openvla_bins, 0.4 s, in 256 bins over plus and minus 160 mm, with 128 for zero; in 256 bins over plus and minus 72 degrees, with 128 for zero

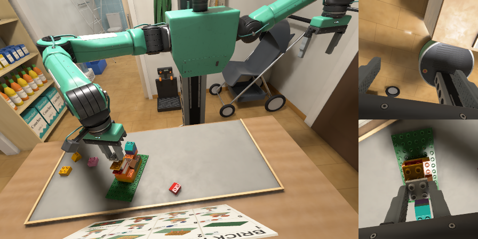R -208 115 529, 8 77 64, -98 -5 18, 31. L 530 -261 637, 6 76 65, -98 16 -9, 110. Base. Camera 567, -7 -76 -65

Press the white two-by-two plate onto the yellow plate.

129 128 128 128 128 128 41 128 128 128 128 128 128 255 128 128 128
